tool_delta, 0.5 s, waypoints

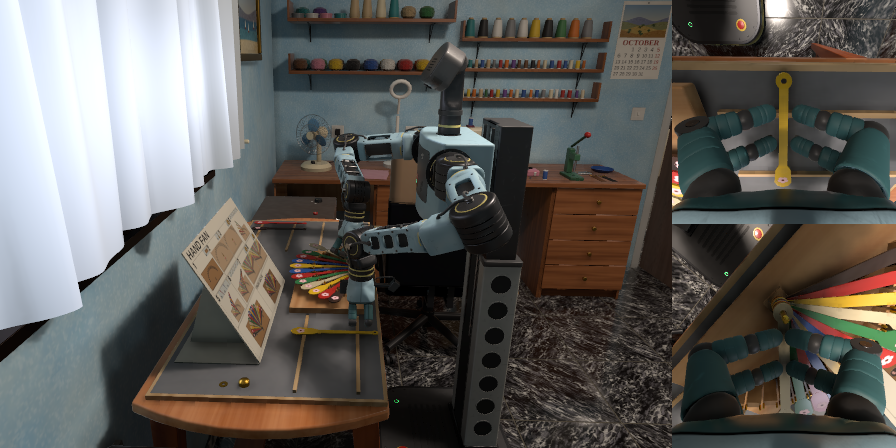R 44 595 1369, -10 99 -10, -68 -14 -72, 1, tips 19 -9 108, 19 9 108, -19 9 108, -19 -9 107. L 63 624 1048, 0 100 0, -3 0 -100, 13, tips 19 14 109, 19 -15 109, -19 -15 109, -19 15 109. Base. Camera 662, 0 32 95, 100 -1 0

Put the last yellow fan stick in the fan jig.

R500500501500500500499t500502499i500495496m500495497r500504498 L500500529500500499501t500499500i500500500m500500500r500500500 B500500500
